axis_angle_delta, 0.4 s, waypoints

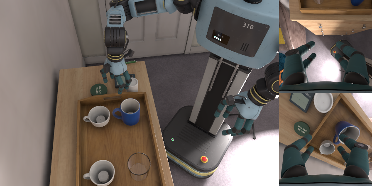R 449 -303 166, 9 -1 -100, 12 99 0, 67, tips 18 -42 131, 19 42 131, -19 42 131, -19 -42 131. L 400 129 220, 27 -27 -93, -70 -71 0, 51, tips 19 34 131, 19 -34 131, -19 -34 131, -19 34 131. Camera 883 133 873, -50 -37 -78, -59 80 0

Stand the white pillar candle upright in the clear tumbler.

right position: -9.4 0.6 -1.7; rotation: -0.04 -0.30 0.95 7.6; gripper: 6.7; thumb: 0.0 0.0 0.0; index: 0.0 0.0 0.0; middle: 0.0 0.0 0.0; ring: 0.0 0.0 0.0
left position: 0.0 0.0 0.0; rotation: 0.96 -0.23 0.18 0.1; gripper: 5.1; thumb: 0.0 0.0 0.0; index: 0.0 0.0 0.0; middle: 0.0 0.0 0.0
